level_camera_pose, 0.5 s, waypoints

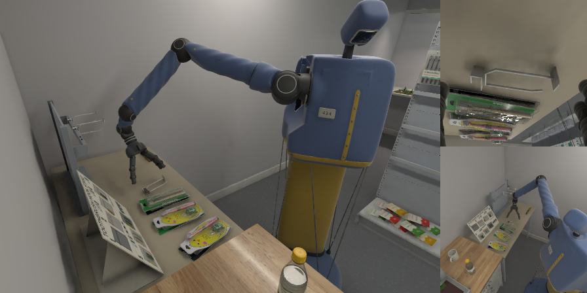R -369 684 1105, 47 82 -31, 60 -4 80, 152, tips 0 -92 177, 15 90 178, -15 90 178. Base. Camera 1582, 1 43 90, 100 -2 0
R408671526547582469560496580152t500500500i500500500m500500500 B500500500

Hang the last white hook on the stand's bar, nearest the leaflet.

R414683522547582468560497580152
